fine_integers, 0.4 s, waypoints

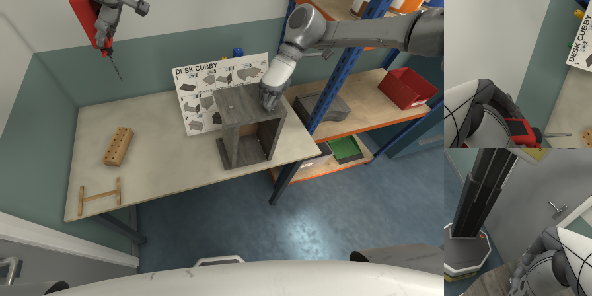R 583 -203 1105, -1 0 -100, -68 73 1, 0, tips 19 44 122, 20 55 123, 7 49 70, -11 46 62. L 663 239 1304, 1 53 -85, -100 5 2, 35, tips 14 -24 134, 23 -76 136, 6 -76 135, -11 -75 131. Base. Head -5 56. Camera 127 -6 1573, 55 -5 -83, -9 -100 0
58254,-20325,110486,11491,-29198,-70,0,1853,4359,12194,1981,5509,12268,729,4851,7024,-1056,4559,6226,66321,23879,130397,-18529,19589,5569,3539,1428,-2420,13360,2294,-7605,13569,581,-7554,13460,-1089,-7462,13107,0,0,0,-889,9758

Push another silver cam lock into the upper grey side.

59387,-19459,113919,11490,-29203,-68,1027,1646,3028,12221,1756,7038,12339,631,4749,7557,-1056,4458,6823,66413,23762,130465,-18517,19575,5589,2034,2927,-7516,10860,2161,-4609,12462,592,-6059,12870,-1042,-6711,12917,3,-8,-1,-884,9757
